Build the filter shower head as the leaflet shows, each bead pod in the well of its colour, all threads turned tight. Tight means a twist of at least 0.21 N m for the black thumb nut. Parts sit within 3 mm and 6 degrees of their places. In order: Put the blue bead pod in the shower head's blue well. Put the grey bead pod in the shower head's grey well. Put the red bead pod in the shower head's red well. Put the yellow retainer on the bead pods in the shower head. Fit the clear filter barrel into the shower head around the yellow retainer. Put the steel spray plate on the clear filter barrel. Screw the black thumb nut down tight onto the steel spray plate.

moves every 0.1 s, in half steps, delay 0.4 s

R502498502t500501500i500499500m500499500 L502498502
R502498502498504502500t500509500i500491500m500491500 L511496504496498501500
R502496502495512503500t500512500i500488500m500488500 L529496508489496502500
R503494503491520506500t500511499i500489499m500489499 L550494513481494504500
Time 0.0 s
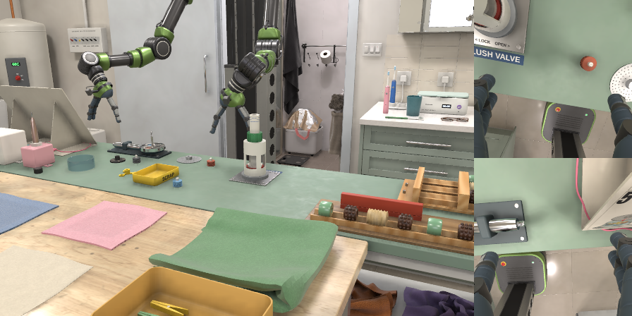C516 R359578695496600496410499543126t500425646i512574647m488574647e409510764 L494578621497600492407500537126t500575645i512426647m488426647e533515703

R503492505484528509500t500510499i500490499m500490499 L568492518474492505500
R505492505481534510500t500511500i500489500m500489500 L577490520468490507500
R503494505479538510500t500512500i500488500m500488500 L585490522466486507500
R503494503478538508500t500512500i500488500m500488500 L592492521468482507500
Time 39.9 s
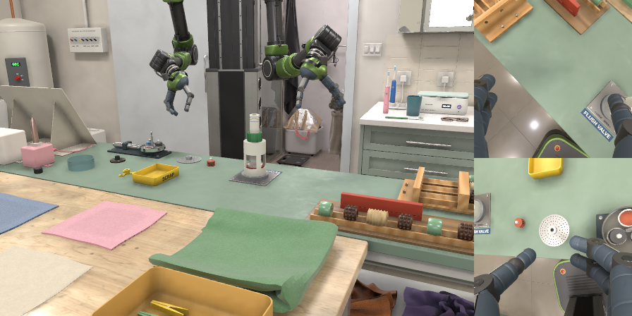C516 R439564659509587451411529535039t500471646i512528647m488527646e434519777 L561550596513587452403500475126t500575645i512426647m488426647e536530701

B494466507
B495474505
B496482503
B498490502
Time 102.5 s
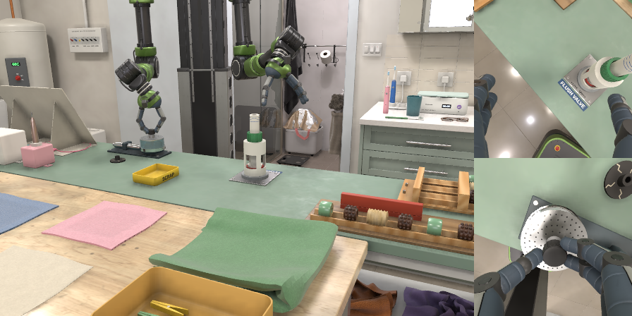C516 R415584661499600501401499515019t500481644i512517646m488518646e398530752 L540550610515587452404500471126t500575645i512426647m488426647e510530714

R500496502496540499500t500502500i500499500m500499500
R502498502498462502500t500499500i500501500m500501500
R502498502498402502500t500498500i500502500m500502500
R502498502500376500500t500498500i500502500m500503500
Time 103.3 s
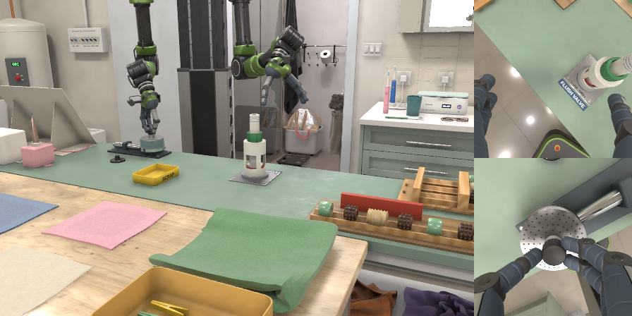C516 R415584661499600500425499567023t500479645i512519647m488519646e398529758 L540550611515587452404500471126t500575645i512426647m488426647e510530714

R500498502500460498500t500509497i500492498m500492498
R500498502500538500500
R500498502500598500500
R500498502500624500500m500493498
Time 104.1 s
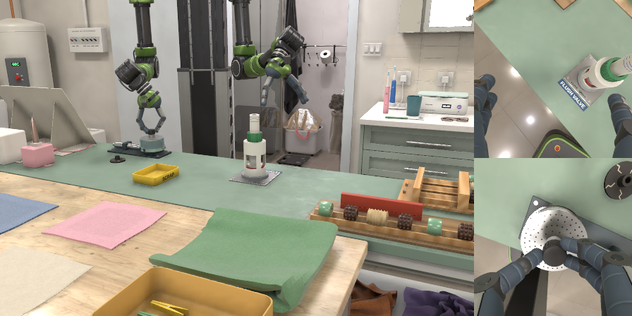C516 R415584661500600500401500515019t500481644i512517646m488518646e398530752 L540550610515587452404500471126t500575645i512426647m488426647e510530714

R502498502496540499500t500502500i500499500m500499500
R502498502498462500500t500499500i500501500m500501500
R502500502500402502500t500498500i500502500m500502500
R502500502500376500500
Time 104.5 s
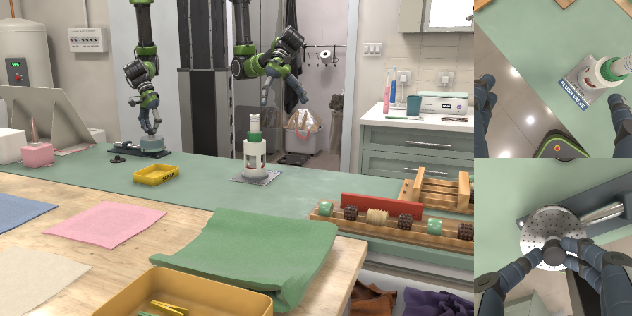C516 R415584661500600501442499581019t500481644i512517646m488518646e396528761 L540550610515587452404500471126t500575645i512426647m488426647e510530714

R502498500498368500500
R500498500498366498500t500503501i500498500m500498500
R500498502500372498500t500501500m500499500
R499498504500390498500t500504499i500495499m500496499
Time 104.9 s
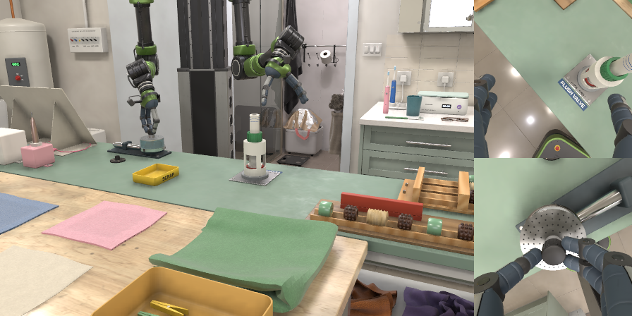C516 R415584661499600501425499567023t500478645i512519647m488519646e398529758 L539550611515587452404500471126t500575645i512426647m488426647e510530714

R500498502502460498500t500507497i500493497m500494498
R500498502502538500500m500494498
R500498502502598500500t500508498i500493498m500493498
R500498502500624502500t500507498
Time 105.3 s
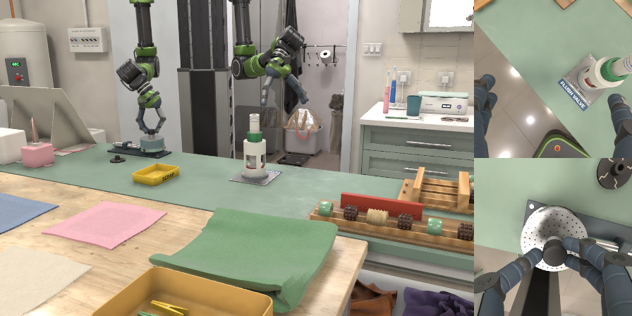C516 R415584661500600499400500494022t500480645i512519647m488519646e398530746 L540550610515587452404500471126t500575645i512426647m488426647e510530714

R500498502498632500500t500506498i500495499
R498498502498634500500t500507497i500494498
R498498502498628500500
R500496502498610500500t500506498i500496499m500495499
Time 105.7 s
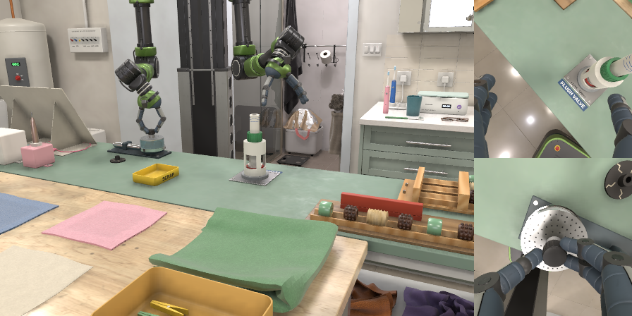C516 R415584661500600501401500515019t500481644i512516646m488518646e398530752 L540550610515587452404500471126t500575645i512426647m488426647e510530714

R502496502496540499500t500502500i500499500m500499500
R502496502498462500500t500499500i500501500m500501500
R502498502498404500500t500498500i500502500m500502500
R502498502498376500500t500498500i500502500m500503500
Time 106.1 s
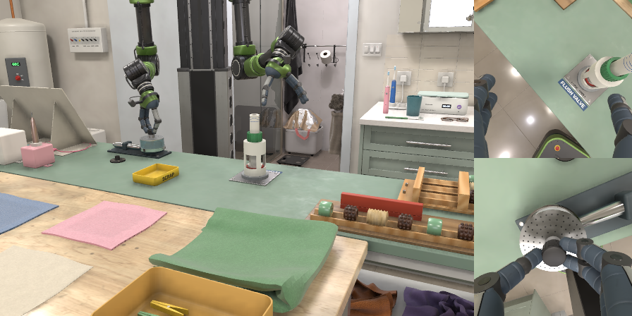C516 R415584661500600501441499581018t500481644i512516646m488517646e396528761 L540550611515587452404500471126t500575645i512426647m488426647e510530714

R502498500498368500500
R500498500498366500500t500499501m500501500
R500498502500372500500t500502499i500496499m500497499
R499498504502384498500t500507498i500493498m500494498
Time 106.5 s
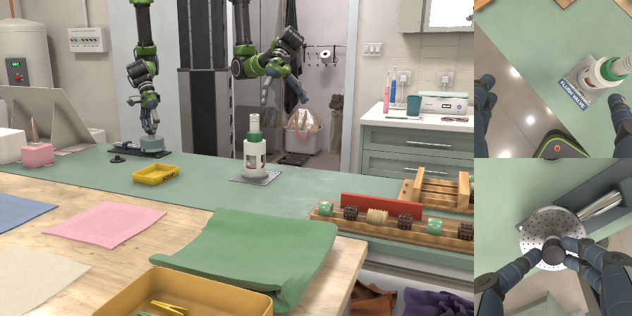C516 R415584661500600501426499567023t500478645i512518647m488519646e398529758 L539550611515587452404500471126t500575645i512426647m488426647e510530714

R499498504502422498500t500509497i500492498m500492498
R500498502502460498500
Ri500493498
Ri500493498
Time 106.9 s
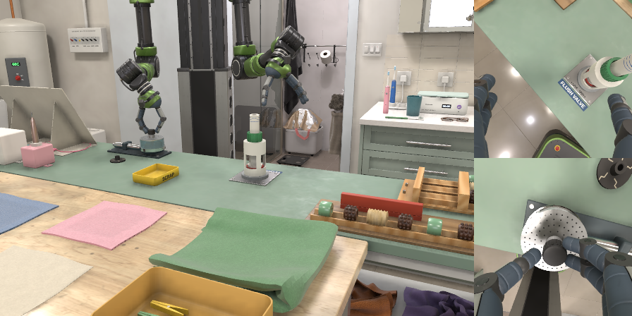C516 R415584661500600499400499494023t500479645i512518646m488519646e398530746 L540550610515587452404500471126t500575645i512426647m488426647e510530714

hold
R500498502500506502500
R500498502500540502500
R500498502500578502500
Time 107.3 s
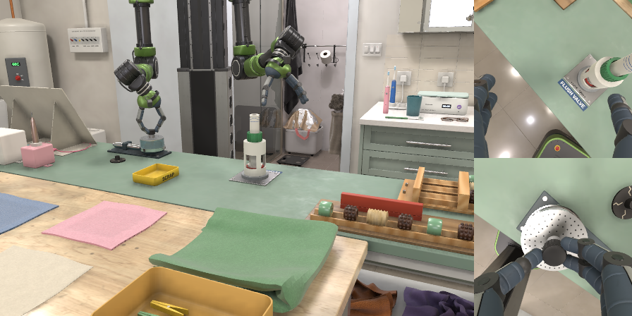C516 R415584661501600500405501468020t500481644i512517646m488518646e398531742 L539550610515587452404500471126t500575645i512426647m488426647e510530714

R500498502500610500500
R500498502498626500500
R500498502498632500500
R500498502498632500500
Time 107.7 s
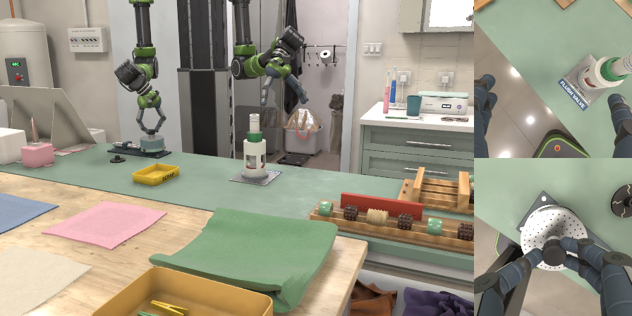C516 R415584661500600500402500481019t500481644i512517646m488518646e398530746 L540550610515587452404500471126t500575645i512426647m488426647e510530714

R500498502498628500500
R500498500496608499500t500505499i500496499m500495499
R500498500496538499500t500502500i500499500m500498500
R502498502498462500500t500499500i500501500m500501500
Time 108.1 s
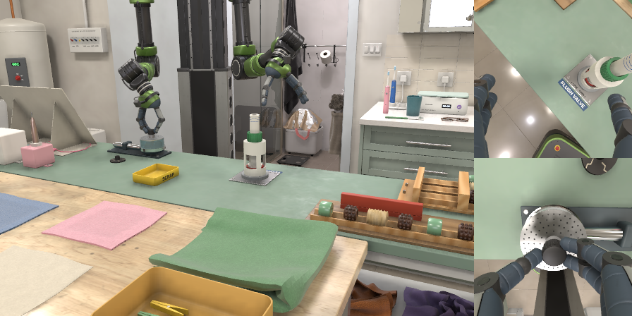C516 R415584661499600501415499553019t500481644i512516646m488518646e398529758 L540550611515587452404500471126t500575645i512426647m488426647e510530714

R502500502500402502500t500498500i500502500m500502500
R502500502500376502500
R502500502500368500500
R500498502500366498500t500502501i500498500m500498500
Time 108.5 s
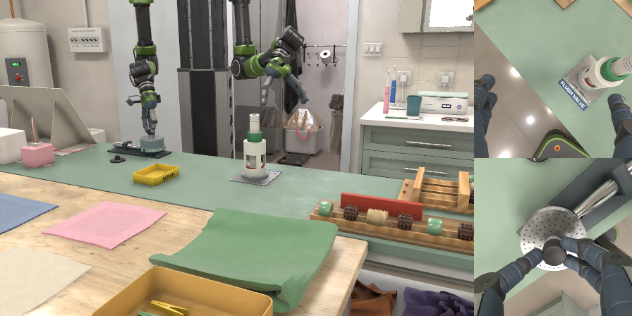C516 R415584661500600500450500587021t500480645i512517647m488518646e396528762 L539550611515587452404500471126t500575645i512426647m488426647e510530714

R500498502500372498500t500501500i500497499
R500498502500390498500t500504499i500495498m500496499
R500498502500460498500t500507497i500492497m500494498
R500498502502538500500m500494498
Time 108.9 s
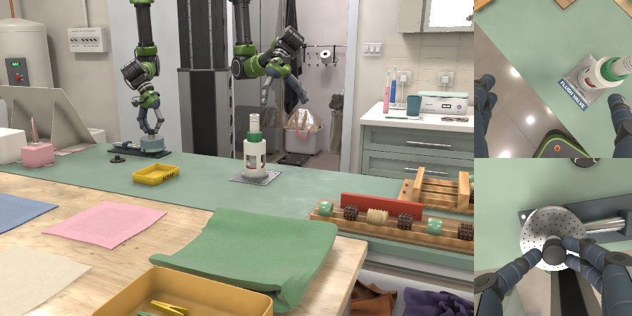C516 R415584661499600500405499532024t500479645i512519647m488520646e398530752 L540550610515587452404500471126t500575645i512426647m488426647e510530714

R500498502502598500500t500507498m500493498
R500498502500624500500t500503500i500497500m500495499
R500498502498632500500
R500498502498634500500t500504499i500495499m500494498
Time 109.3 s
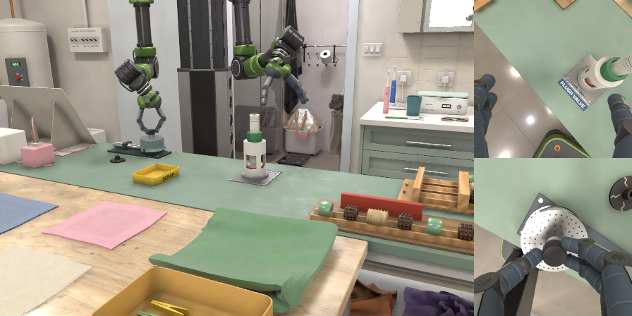C516 R415584661500600499401500483019t500481644i512517646m488518646e398530746 L539550610515587452404500471126t500575645i512426647m488426647e510530714

R500498502498628500500t500506498
R500498502498608500500t500505498m500495498
R502498502498538500500t500502500i500499500m500499500
R502498502498462500500t500499500i500501500m500501500
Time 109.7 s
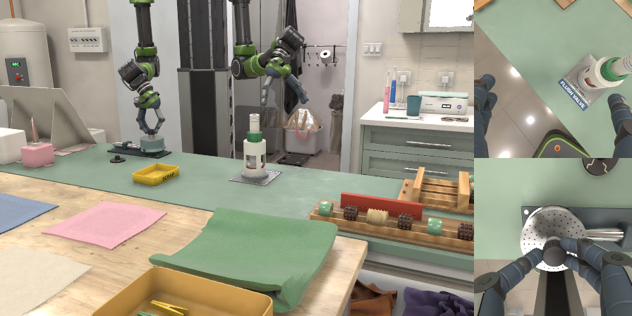C516 R415584661499600501415499553019t500481645i512516646m488518646e398529758 L540550611515587452404500471126t500575645i512426647m488426647e510530714

R502498502498404500500t500498500i500503500m500503500
R502498502498378500500t500497500i500503500m500503500
R502498500498368500500
R500498502500366500500i500499500
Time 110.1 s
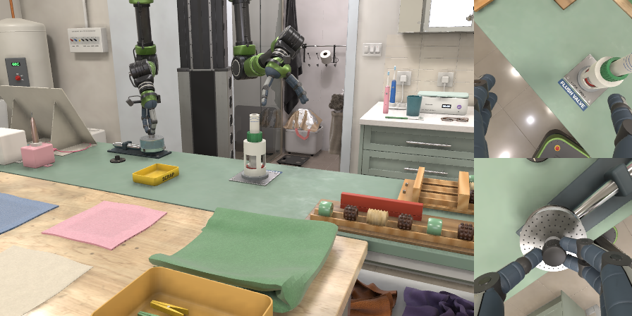C516 R415584661500600501450500587020t500480645i512517647m488518646e396528761 L539550611515587452404500471126t500575645i512426647m488426647e510530714

R500498502500370500500t500504499i500496499m500497499
R500498502500390498500t500508498i500493498m500494498
R500498502502460498500t500509497i500493498m500492498
R500498502502538500500i500493498
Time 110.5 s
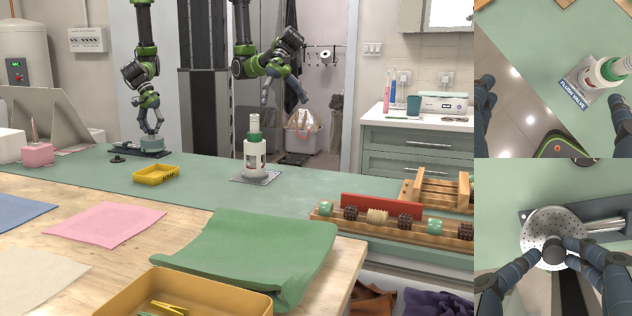C516 R415584661499600500405500532026t500477645i512520647m488521646e398530752 L540550610515587452404500471126t500575645i512426647m488426647e510530714

R500498502502598500500t500507498
R500498502500624500500
R500498502498632500500m500493498
R500498502498634500500
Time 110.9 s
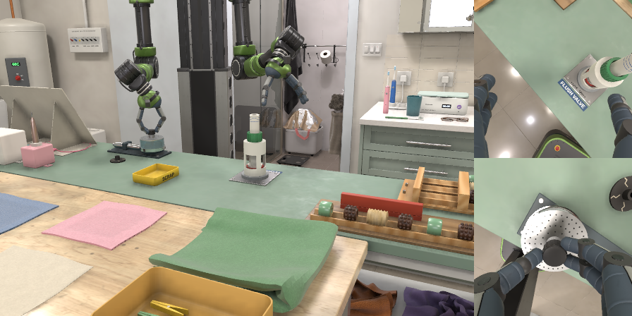C516 R415584661500600500402500483019t500481644i512517646m488518646e398530746 L539550610515587452404500471126t500575645i512426647m488426647e510530714

R500498502498628500500
R500498502498610500500t500505499i500496499m500495499
R502498502498540500500t500502500i500499500m500498500
R502498502498464500500t500499500i500501500m500501500
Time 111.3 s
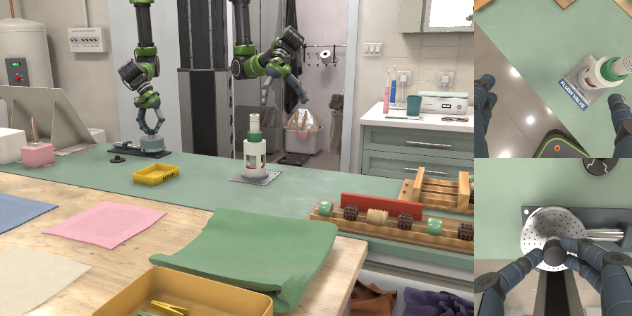C516 R415584661500600501415499553019t500481644i512517646m488518646e398529758 L540550611515587452404500471126t500575645i512426647m488426647e510530714

R501500504498404502500t500498500i500502500m500502500
R502500502498376500500
R502500502498366500500
R500498500500366498500t500499500i500498500m500498500
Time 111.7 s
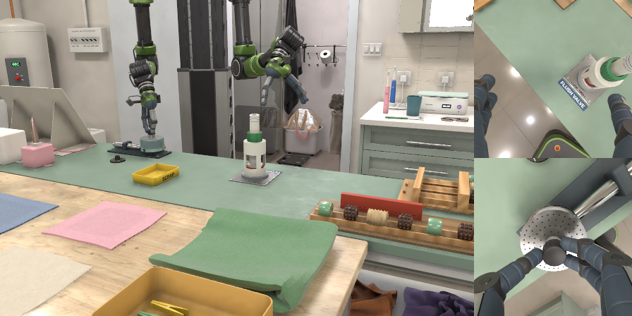C516 R415584661500600501450500587020t500480645i512517647m488519646e396528761 L539550611515587452404500471126t500575645i512426647m488426647e510530714

R500498502500372498500t500502500
R500496502500390498500t500506499i500494499m500495499
R500498502500460500500t500509497i500492497m500494498
R500498502502538500500
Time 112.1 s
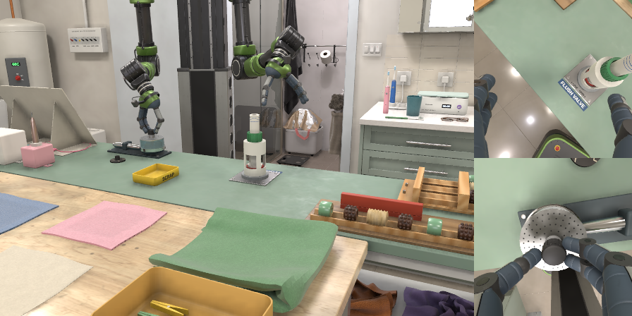C516 R415584661499600500405499532024t500478645i512519647m488520646e398530752 L540550610515587452404500471126t500575645i512426647m488426647e510530714

R500498502502598500500t500508498i500493498m500493498
R500496502500624500500m500492498
R500498502500632500500
R498498502498634500500
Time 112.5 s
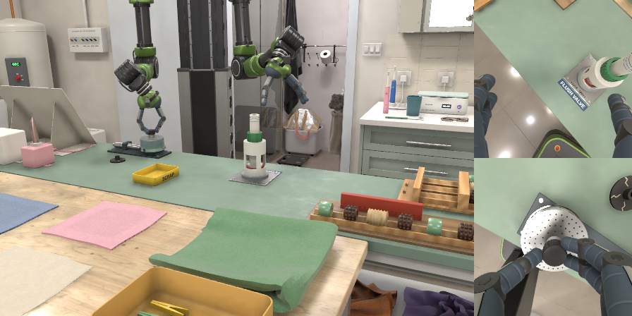C516 R415584661500600499401500483019t500481644i512517646m488518646e398530746 L539550610515587452404500471126t500575645i512426647m488426647e510530714

R500498502498628500500
R500496502496610501500t500506498i500496498m500495498
R502496502498540500500t500502499i500499499m500499499
R502498502498464500500t500499500i500501500m500501500
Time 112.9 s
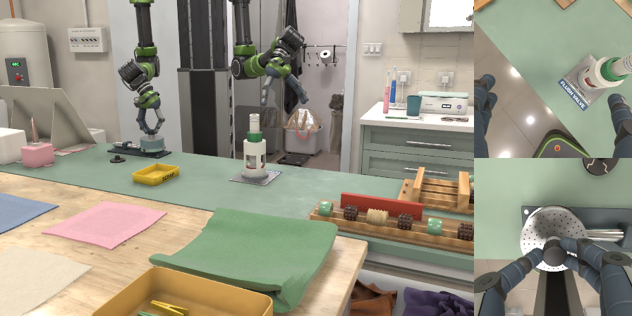C516 R415584661500600501415499553018t500481645i512516646m488517646e398529757 L540550611515587452404500471126t500575645i512426647m488426647e510530714

R502498502500404500500t500498500i500502500m500502500
R502498502498376500500t500497500i500503500m500503500
R502498500498366500500m500503500
R500498502498366498500t500499500i500501500m500501500
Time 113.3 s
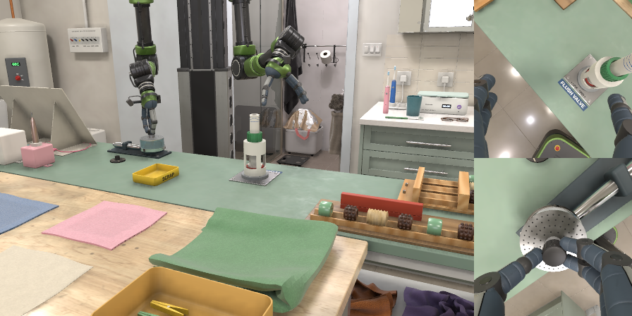C516 R415584661500600501450499587020t500480645i512517646m488518646e396528761 L539550611515587452404500471126t500575645i512426647m488426647e510530714

R500498502500372498500t500504499i500496499m500497499
R500498502500384498500t500508498i500493498m500494498
R500498502502422500500t500510497i500492498m500492498
R500498502502460500500t500507498
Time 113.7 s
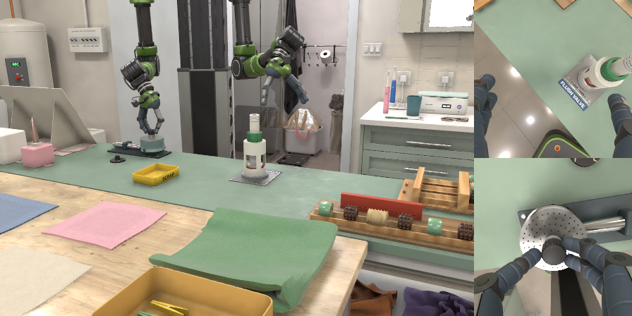C516 R415584661499600500405499532026t500477645i512520647m488521646e398530752 L540550611515587452404500471126t500575645i512426647m488426647e510530714

hold
R500498502500498500500t500507498
hold
R500498502500508500500i500493498m500493498
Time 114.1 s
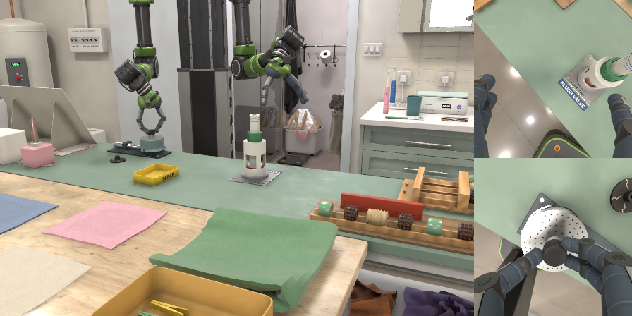C516 R415584661500600500404500471019t500481644i512517646m488518646e398531743 L539550610515587452404500471126t500575645i512426647m488426647e510530714

R500498502500540500500
R500498502500578500500
R500498502500610500500
R500498502500624500500
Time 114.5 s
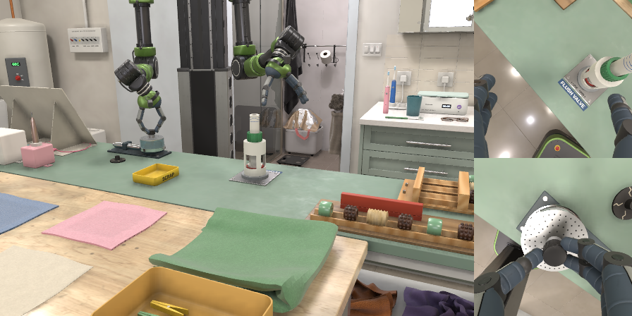C516 R415584661500600500405500468019t500481644i512517646m488518646e398531742 L540550611515587452404500471126t500575645i512426647m488426647e510530714

R500498502500632500500
R500498502498634502500
R500498502498628502500
R500498502496608501500t500505499i500496499m500495499
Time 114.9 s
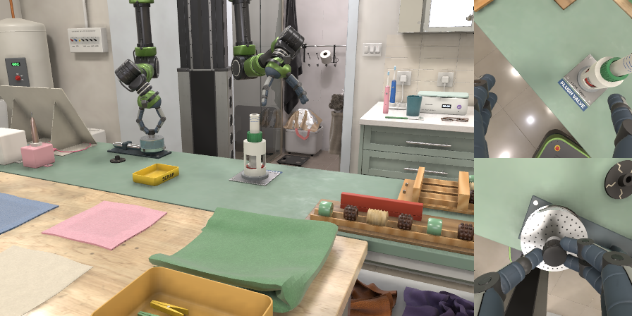C516 R415584661500600501401500515019t500481644i512516646m488518646e398530752 L539550610515587452404500471126t500575645i512426647m488426647e510530714

R502498502496538499500t500502500i500499500m500498500
R502498502498462500500t500499500i500501500m500501500
R502500502500404500500t500498500i500502500m500502500
R502500502500376500500
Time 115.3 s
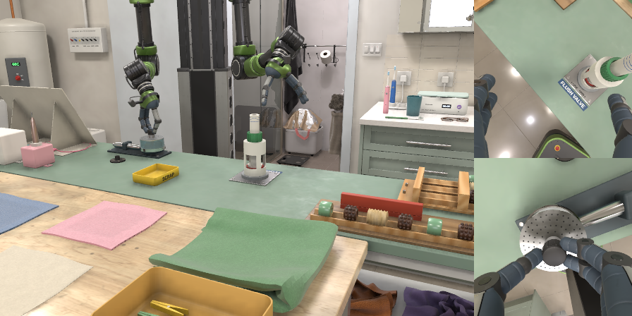C516 R415584661499600501442499581019t500481644i512516646m488518646e396528761 L540550610515587452404500471126t500575645i512426647m488426647e510530714

R502498502498368498500
R500498502498366498500t500503500i500498500m500498500
R500498502500372498500t500502500
R500498502500390500500t500505499i500495499m500495499
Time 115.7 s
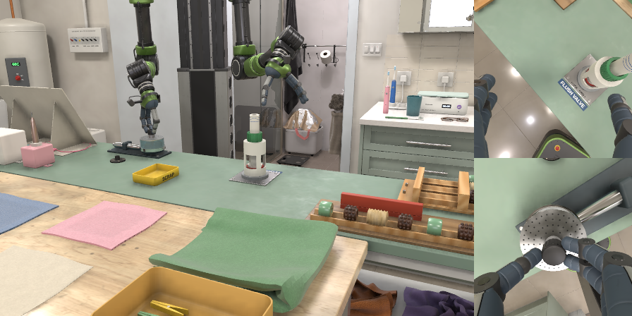C516 R415584661499600501426499567023t500479645i512519647m488520646e398529758 L539550611515587452404500471126t500575645i512426647m488426647e510530714

R500498502502460500500t500508497i500492497m500494498
R500498502502538500500
R500498502500598500500t500508497i500493498m500493498
R500498502500624500500
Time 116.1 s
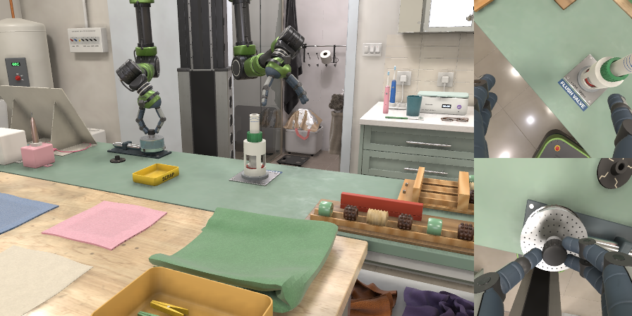C516 R415584661500600499400500494022t500480645i512519647m488519646e398530746 L540550610515587452404500471126t500575645i512426647m488426647e510530714

R500498502498632500500t500505499i500496499m500496499
R498498502498634500500t500506499i500495499m500495499
R500498502498628500500t500507498i500494498m500494498
R500496502496610499500t500506498i500496499m500496499
